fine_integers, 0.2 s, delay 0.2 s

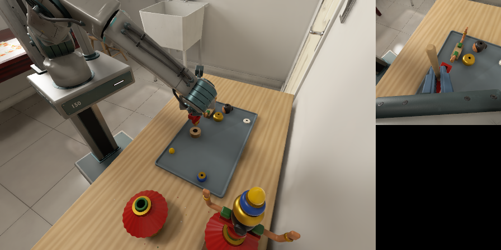R 549 215 168, -47 53 -71, 75 66 0, 7. Base. Camera 870 -194 596, -46 52 -72, 76 64 -2
54905,21474,16786,-9892,-21875,-4037,701,0,0,0

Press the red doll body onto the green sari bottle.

56805,18586,20569,-13721,-20114,-5663,16,-3,0,1
